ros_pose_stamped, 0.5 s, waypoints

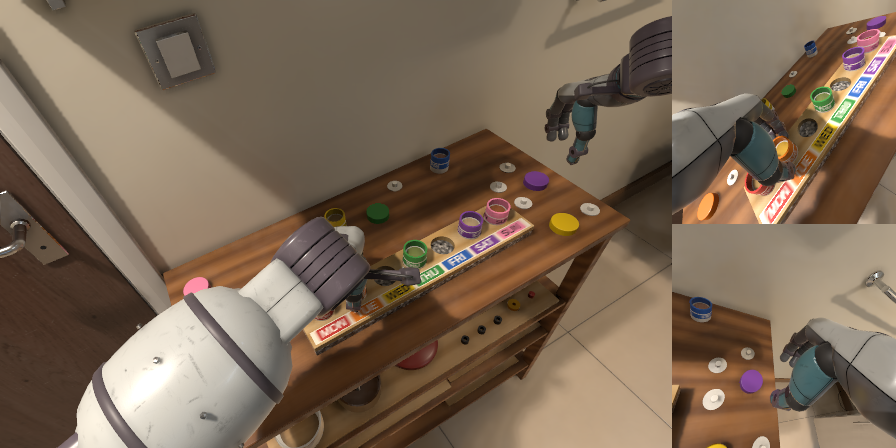R 648 -374 98, -1 -1 -100, 91 -42 0, 56, tips 21 19 154, 30 96 155, 6 96 155. L 597 142 50, 0 -2 -100, -90 43 -1, 44, tips 21 -27 153, 30 -91 155, 6 -90 154. Camera 245 283 609, 65 -23 -73, -45 -89 -11
right_pose: {position: {x: 0.6480, y: -0.3743, z: 0.0977}, orientation: {x: 0.842, y: 0.539, z: -0.006, w: 0.001}}
right_gripper: {position: 0.0562}
right_thumb: {thumb_x: 0.0212, thumb_y: 0.0194, thumb_z: 0.1536}
right_index: {index_x: 0.0302, index_y: 0.0957, index_z: 0.1547}
right_middle: {middle_x: 0.0060, middle_y: 0.0963, middle_z: 0.1549}
left_pose: {position: {x: 0.5967, y: 0.1425, z: 0.0499}, orientation: {x: 0.536, y: -0.844, z: 0.011, w: 0.004}}
left_gripper: {position: 0.0436}
left_thumb: {thumb_x: 0.0210, thumb_y: -0.0266, thumb_z: 0.1527}
left_index: {index_x: 0.0300, index_y: -0.0911, index_z: 0.1547}
left_middle: {middle_x: 0.0056, middle_y: -0.0901, middle_z: 0.1541}

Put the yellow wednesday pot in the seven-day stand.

right_pose: {position: {x: 0.6479, y: -0.3743, z: 0.0978}, orientation: {x: 0.842, y: 0.539, z: -0.006, w: 0.001}}
right_gripper: {position: 0.0563}
right_thumb: {thumb_x: 0.0211, thumb_y: 0.0196, thumb_z: 0.1538}
right_index: {index_x: 0.0301, index_y: 0.0957, index_z: 0.1547}
right_middle: {middle_x: 0.0060, middle_y: 0.0959, middle_z: 0.1549}
left_pose: {position: {x: 0.5967, y: 0.1426, z: 0.0608}, orientation: {x: 0.536, y: -0.844, z: 0.011, w: 0.005}}
left_gripper: {position: 0.0559}
left_thumb: {thumb_x: 0.0209, thumb_y: -0.0198, thumb_z: 0.1527}
left_index: {index_x: 0.0300, index_y: -0.0957, index_z: 0.1547}
left_middle: {middle_x: 0.0056, middle_y: -0.0962, middle_z: 0.1541}
